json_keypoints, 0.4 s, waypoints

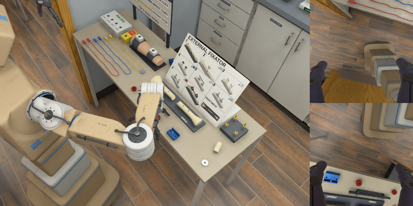R 277 -439 168, -4 21 -98, -6 98 21, 126, tips 0 -74 146, 0 74 147. L 454 279 326, 0 0 -100, 0 -100 0, 126, tips 0 75 146, 0 -74 147. Base. Camera -181 -819 1215, 47 33 -82, 57 -82 0
{"right": {"points": [282.3, -463.6, 285.6, 281.4, -510.1, 153.0, 272.6, -367.5, 183.5], "thumb": [0.0, -74.4, 146.1], "index": [0.0, 73.7, 146.7]}, "left": {"points": [453.9, 279.0, 445.8, 453.5, 206.3, 325.6, 453.5, 352.4, 326.0], "thumb": [0.0, 74.6, 146.0], "index": [0.0, -74.1, 146.5]}, "base": [0.0, 0.0, 0.000]}

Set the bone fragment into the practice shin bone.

{"right": {"points": [301.4, -460.3, 320.2, 307.2, -532.9, 200.1, 295.7, -387.2, 200.3], "index": [0.0, 73.6, 146.8]}, "left": {"points": [453.1, 279.8, 446.0, 452.9, 206.9, 326.0, 452.9, 353.0, 326.1]}, "base": [1.2, -1.2, 0.000]}
